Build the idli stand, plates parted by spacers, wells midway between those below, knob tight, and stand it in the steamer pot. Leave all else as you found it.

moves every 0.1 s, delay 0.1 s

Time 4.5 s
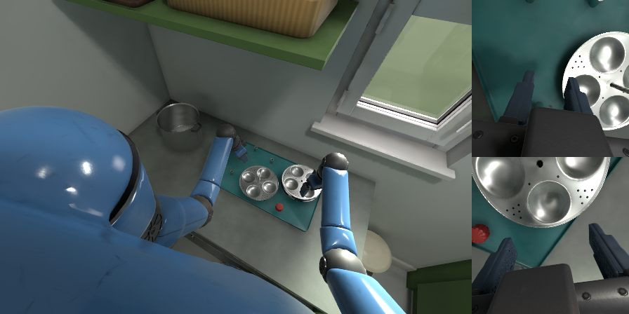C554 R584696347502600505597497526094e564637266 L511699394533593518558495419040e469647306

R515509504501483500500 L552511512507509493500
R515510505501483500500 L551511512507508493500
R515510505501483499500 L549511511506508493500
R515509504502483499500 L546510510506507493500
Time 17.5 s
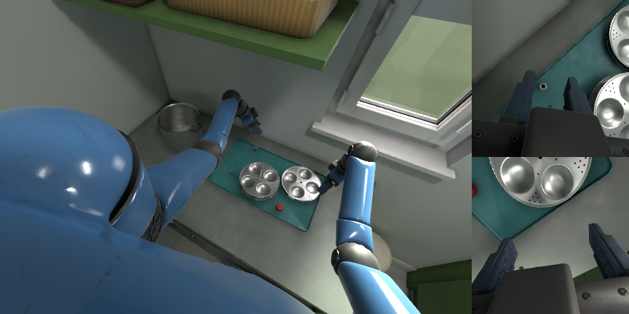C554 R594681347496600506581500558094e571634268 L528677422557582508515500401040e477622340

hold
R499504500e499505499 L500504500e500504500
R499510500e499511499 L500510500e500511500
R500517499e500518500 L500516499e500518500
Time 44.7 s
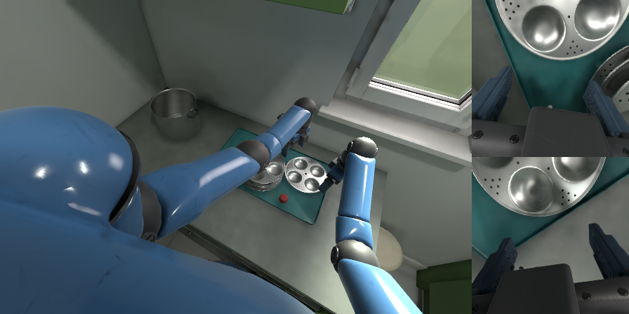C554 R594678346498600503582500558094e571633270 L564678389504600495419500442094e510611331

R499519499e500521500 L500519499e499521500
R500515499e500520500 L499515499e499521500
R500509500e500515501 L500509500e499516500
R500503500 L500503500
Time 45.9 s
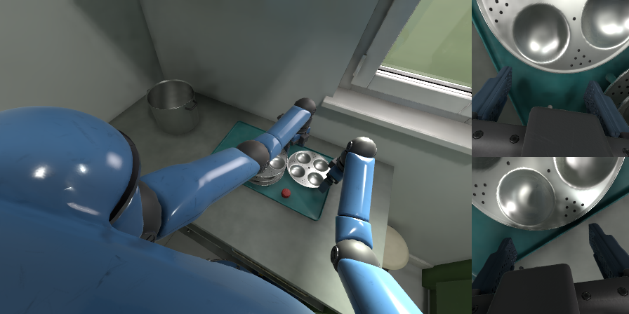C554 R594680347498600503582500558094e570633270 L564680389504600495419500442094e511611331

R498508500 L500509499
R498503501 L501504499
R498501503 L502501497
R497501504 L503500496
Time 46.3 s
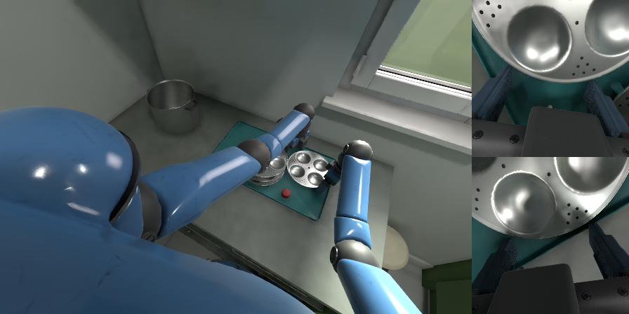C554 R593682347498600503582500558094e570633270 L564683388504600495419500442094e511610331

R496501505 L503500495
R496501506500499500500 L503501495
hold
R497501504
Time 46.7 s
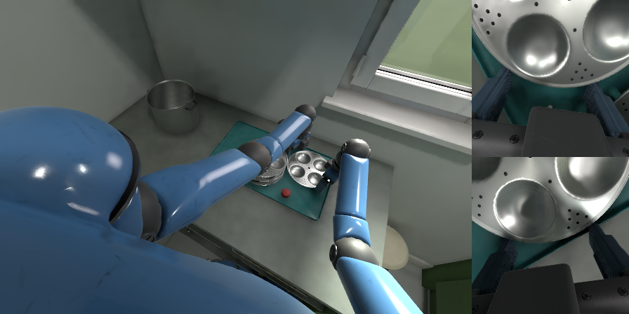C554 R593682349499600502582500558094e570632272 L565683387504600495419500441094e511612330

hold
hold
R497500504 L502499497
R497495504e500493501 L502495497e501493500
R497488504e500486501 L503489497e501485500
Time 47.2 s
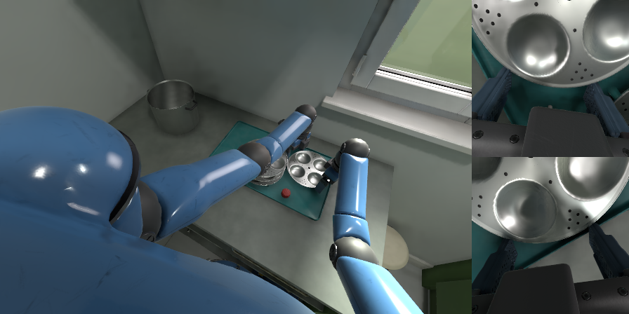C554 R593682349499600502582500558094e570632272 L565683387503600496419500441094e511612330

R497480504e500481501 L503481497e501480500
R497475503e500479501 L503476495e500481499
R497471503e500478501 L503473495e500481499
R497474503e500479501 L503476496e500480499
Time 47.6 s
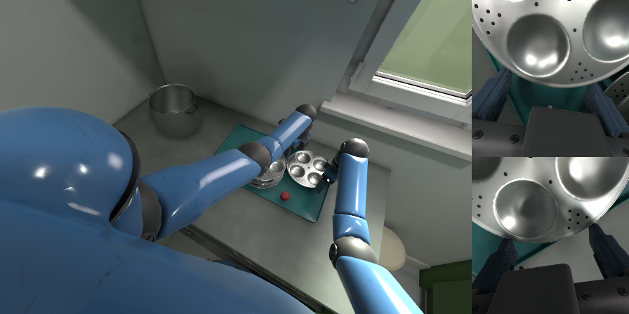C554 R592682349499600502582500558094e570631271 L565683387503600496419500441094e511611329

R498476504e500479501 L503478496e500480500
R498478504e500479501 L503479496e500480500
R498478504e500479501 L503479496e500479500
R497478503e500479500 L503480496e500479500
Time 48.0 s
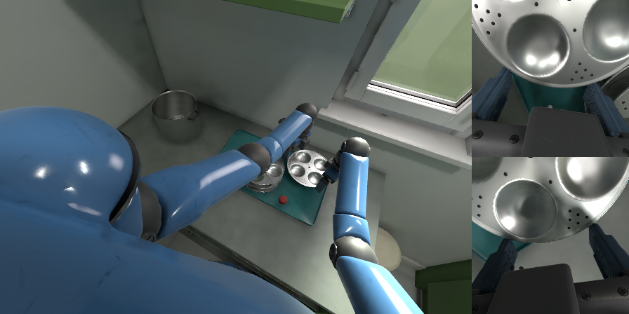C554 R592681348499600502582500558094e570632271 L565682387503600496419500441094e511612329

R497477503e500479500 L503480496e500479500
R497476503e500479501 L503479496e500479500
R498478504e500479501 L503479496e500479500
R498478504e500479501 L503479496e500479500
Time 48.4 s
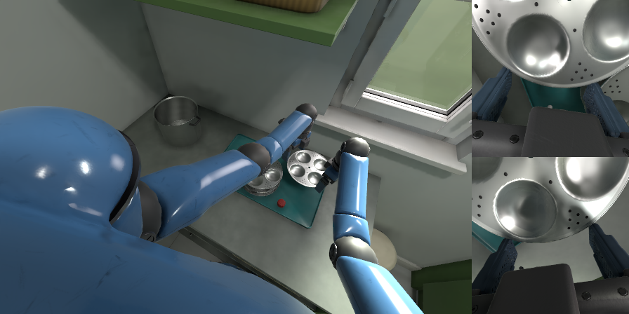C554 R592681348499600502582500558094e570632272 L565682387503600496419500442094e511612329

R498477504e500479501 L503479496e500480500
R497477503e500480501 L503480496e500480500
R497481503e500480500 L503483496e501479500
R497487503e500483500 L503488496e501480501
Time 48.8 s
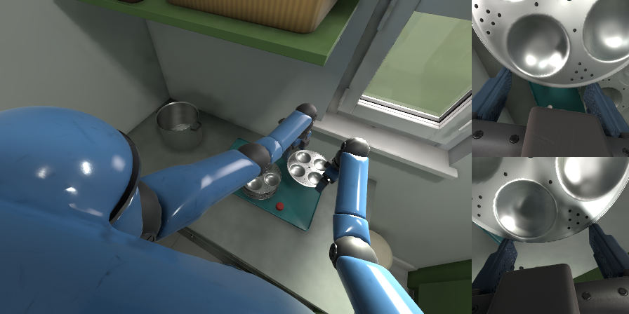C554 R592682348499600502582500558094e570632271 L565682387503600496419500441094e511612329

hold
hold
R498498504
hold
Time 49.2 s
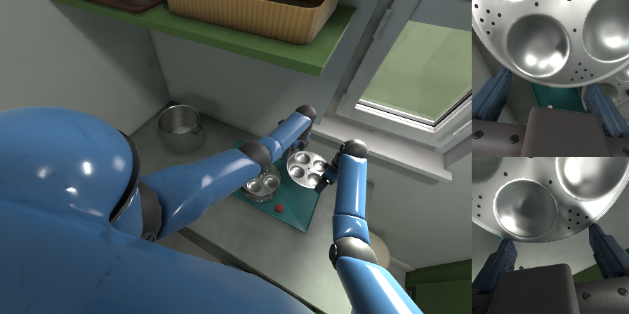C554 R592684348499600502582500558094e570632271 L565684387503600496419500442094e511612330

hold
hold
R487497503 L492499496
R474498503 L480500496
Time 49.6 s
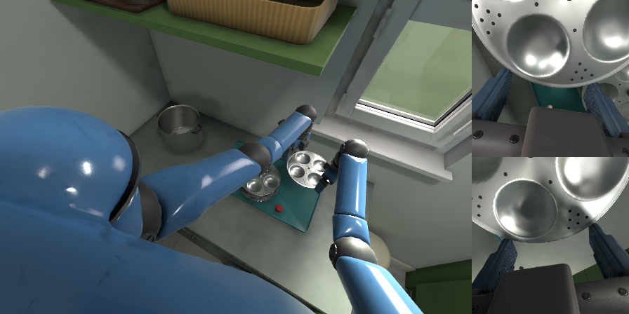C554 R592683348499600502582500558094e569632271 L564684387503600496419500442094e511612330

R462499504 L467502496
R453499504 L458502497
R449498504 L454502496
R448498504 L454501496
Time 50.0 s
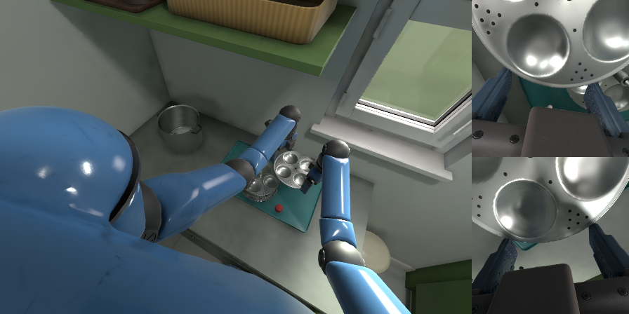C554 R573684348499600501582500558094e561635269 L546684387504600496419501442094e498628324

R449498503 L454500496
R449498503 L454500496
R450499504 L455502496
R453499504 L458503496
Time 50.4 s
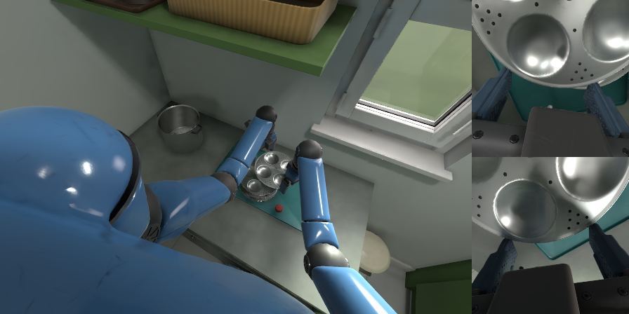C554 R554685348499600501582500558094e554636268 L527685387504600496419501442094e488635320

R463500504 L468504496
R474501504 L479504496
R486500504 L491502497
hold
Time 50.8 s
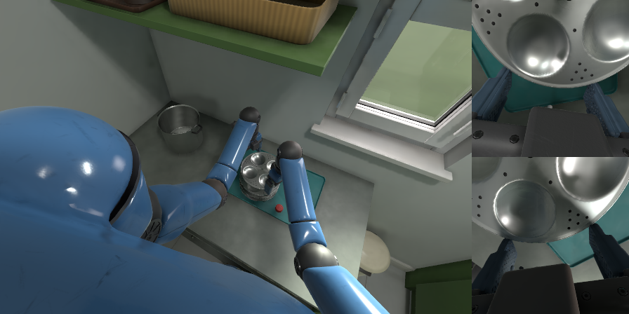C554 R542686348499600501582500558094e549636268 L514686387504600496419501442094e481640316

R498497504
hold
L502500496
R497497504 L502501496
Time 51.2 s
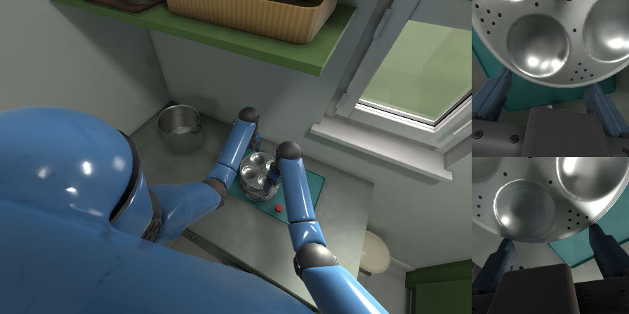C554 R541686348499600501582500558094e548636269 L514686387504600496419501442094e480640316

R497502504 L501505496
R496507504 L501510497
R497508504 L502512497
R497508504 L502510497
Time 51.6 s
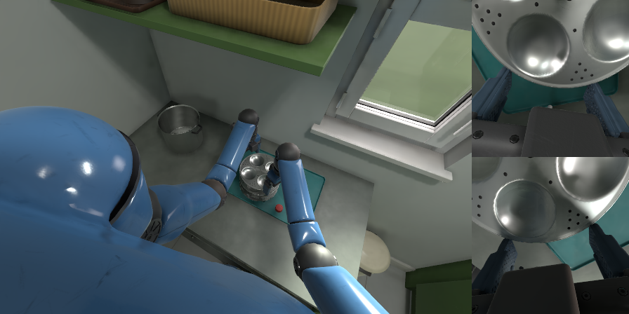C554 R541689349499600501582501558094e548636268 L513689387504600496419501442094e480640316

R498508504 L502510496
R498508504 L502511496
R499504501 L500507499
R501499499 L498502502
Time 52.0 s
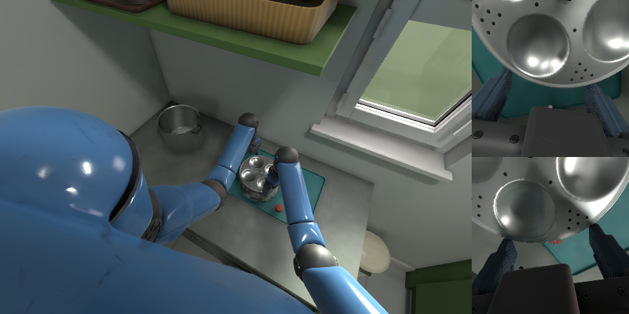C554 R541693349498600502582500558094e548637268 L513694387504600496419501442094e480640316

R505499494 L495500506
R507499491 L493499509
R504499493 L495499506
hold
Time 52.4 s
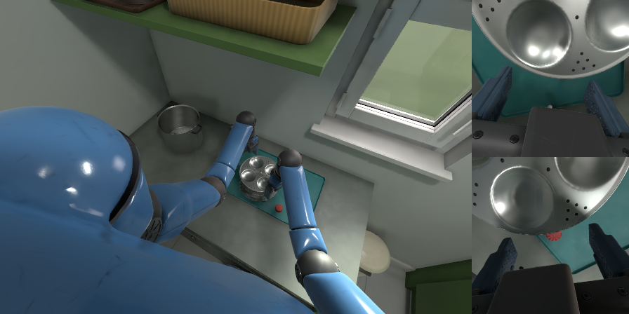C554 R543693346498600503581500558094e549639265 L511694390504600495419500442094e479639318

hold
hold
R510498500505498505500 L500488497501498499500
R520496499510496509500 L502477492503496497500
R524494497512496510500 L509474482504494497500
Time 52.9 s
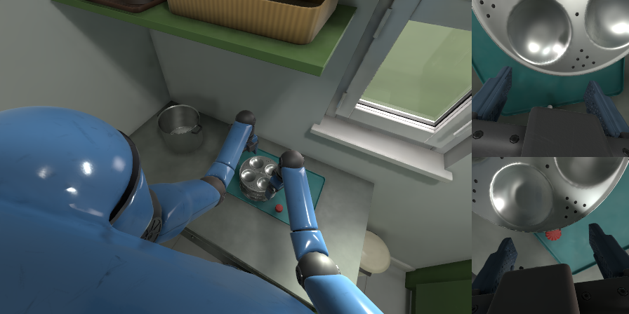C554 R546692346493599508580501560094e553642260 L511690389505600496420502440094e479640316

R524493496512496511460 L516476471503494497462
R525493497512496511460 L522482464502494498500
R525493498513496511460 L525489462502494498500
R524493498513496511500 L526495460502494498500
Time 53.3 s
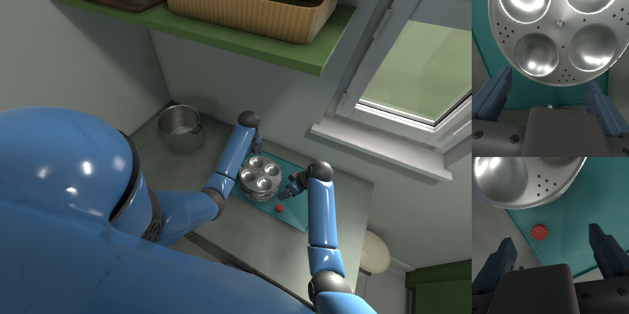C554 R557689345476594525576502565086e559646251 L519681376509600502426508433089e479646305

R524493498512496511460 L526499459501494499500
R524493497512496511466 L526503459500494499500
R524493497512497511500 L525506459500494499500
R524493497512497511500 L523510459500493500500
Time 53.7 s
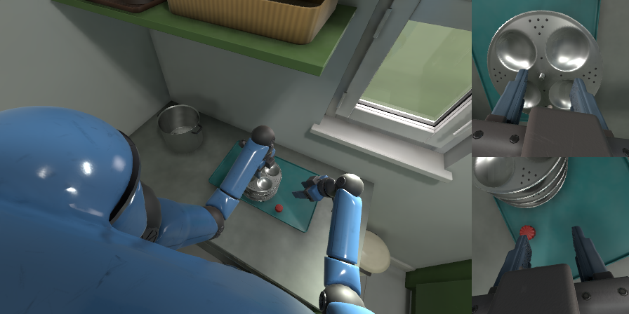C554 R566686344460583538572502570054e563648247 L529681360511599505432511427056e479649296

R524492497512496511500 L522514459499492500500
R521493497511497509500 L520521462499492500500
R516494498508498507500 L518527466498491501500
R508497499504499504500 L515535474497489503500
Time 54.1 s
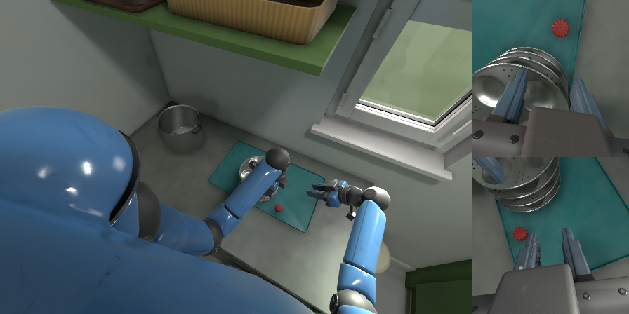C554 R576683343446568550568500573031e569648244 L539687343510599506441511420056e477651287

L513540484497489504500
L512541495497489503500
L512538503497490503500
L511528505497493503500
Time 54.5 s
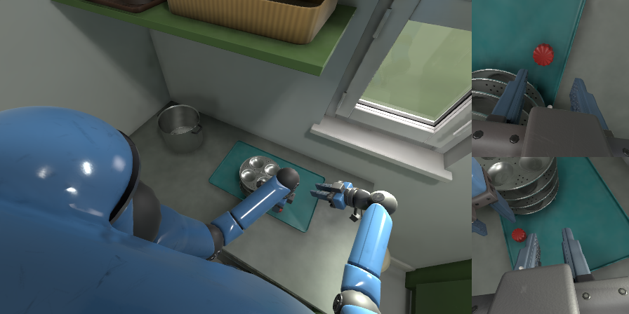C554 R579682343443564552567500574031e570647244 L545704335504600503456504411056e479651286

L508517505498495502500
L504508503
hold
hold
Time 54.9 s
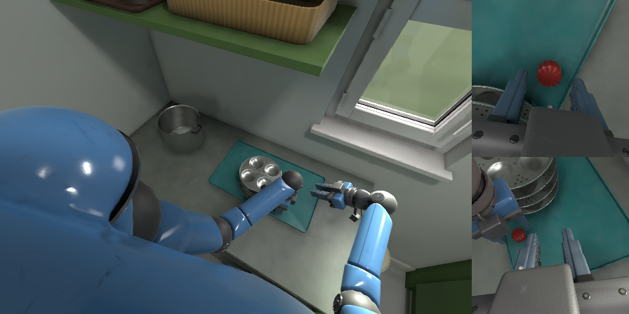C554 R579683342443564552567500574031e570647244 L549714337500600500463500407056e485649289

hold
hold
L500508501
L500515501
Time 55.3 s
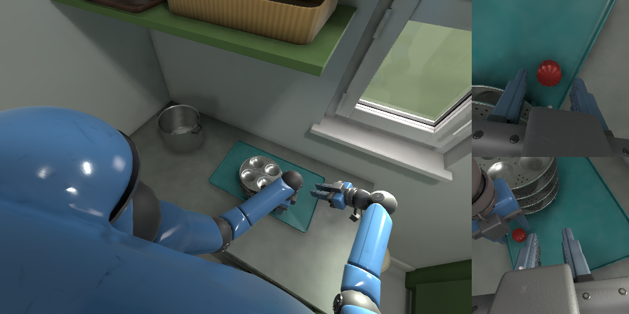C554 R579683343443564552567500574031e570647244 L549714337500600500463500407056e485649290

L500516500
L500514500
L500509500
hold
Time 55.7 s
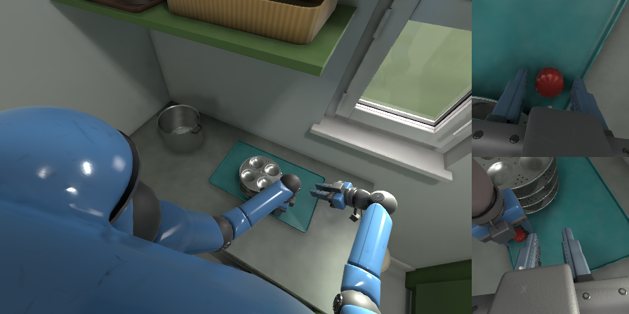C554 R579683343443564552567500574031e570647244 L549720337500600500463500407056e485649290

hold
L500499500500500500460
L500500500500500500460
L500500500500500500460
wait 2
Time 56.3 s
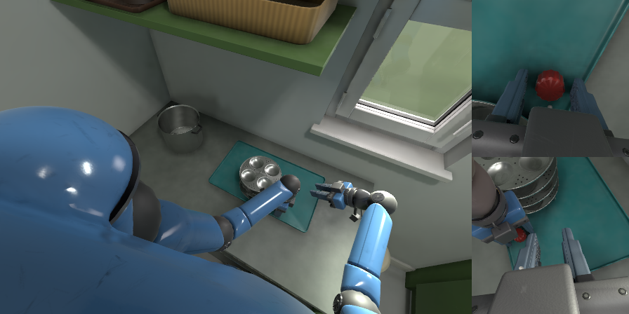C554 R579683343443564552567500574031e570647244 L549721337500600500463500407056e486649290

L500499500500500500460
L500499500500500500467
hold
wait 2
L496489493501494499500
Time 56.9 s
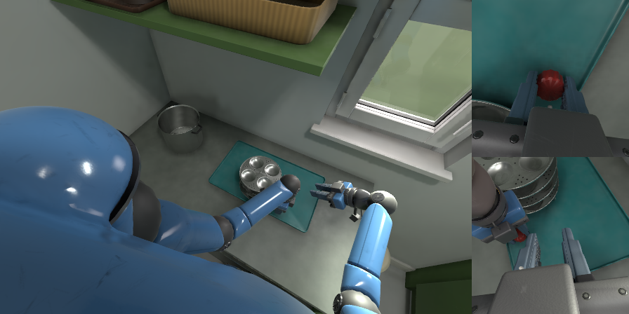C554 R579683343443564552567500574031e570647244 L549721337500600500463500407033e486649290

L493478487502488498500
L491472487502486498500
L491469489502484498500
L492469494502483498500
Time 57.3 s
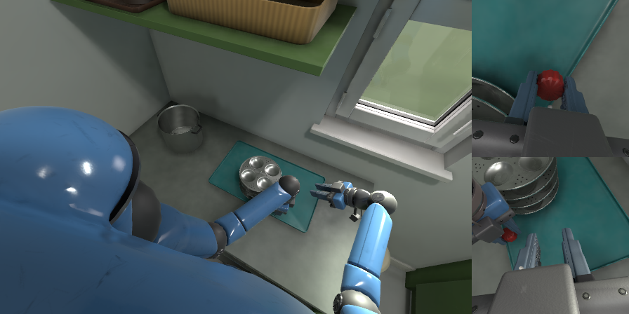C554 R579683343443564552567500574031e570647244 L546711333503600503480503402033e478651284

L493469499501483498500
L493470504501483498500
L493472509501483498500
L493474514500483499500
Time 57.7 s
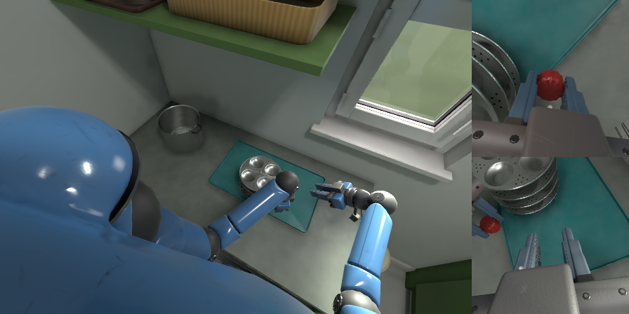C554 R579683343443564552567500574031e570647244 L543699332505600506503506400033e476652283

L494476518499483499500
L494479523499484499500
L492482526499484499500
L491485529499483499500
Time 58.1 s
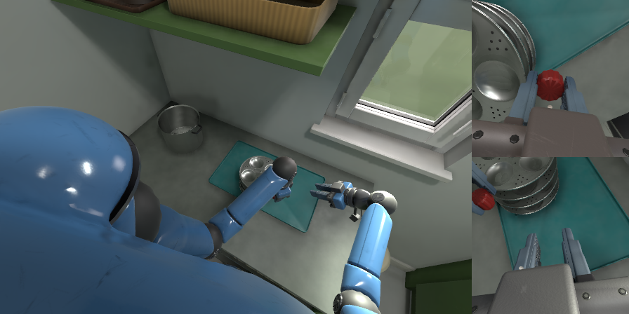C554 R579683343443564552567500574031e570647244 L540688340505600507529505404033e478651287

L491489532499483500500
L489493533498483501500
L487496533498483501500
L485498531497484501500
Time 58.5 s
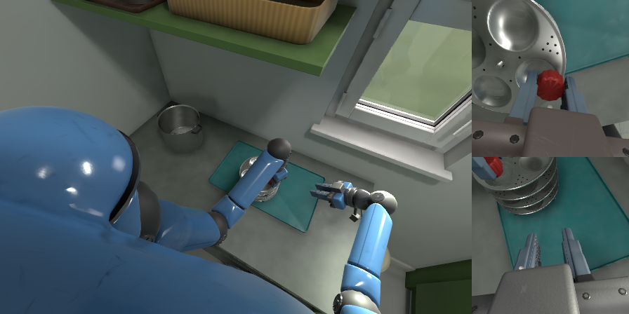C554 R579683343443564552567500574031e570647244 L536683354504600505553502415033e482649295

L484501528497484502500
L485502521497487502500
L487502514498487502500
L492501507499475501500
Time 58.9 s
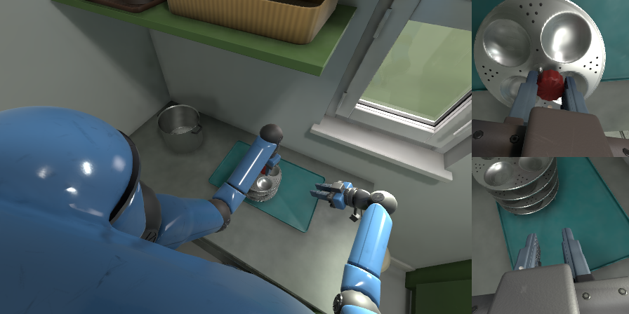C554 R579683342443564552567500574031e570647244 L529684367501600500573500432033e483645304

L498500501500462501500
L500499499500457500500
L500499499500456500500
L500500500500456500500
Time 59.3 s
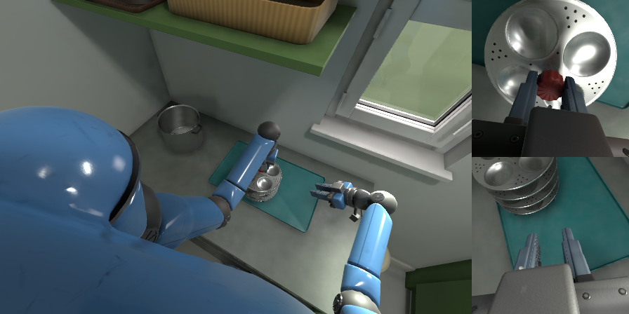C554 R579683343443564552567500574031e570647244 L527684368500600500598500482033e483645304

L500500500500455500500
L500500500500455500500
L500499500500458500500
L500499500500474500500
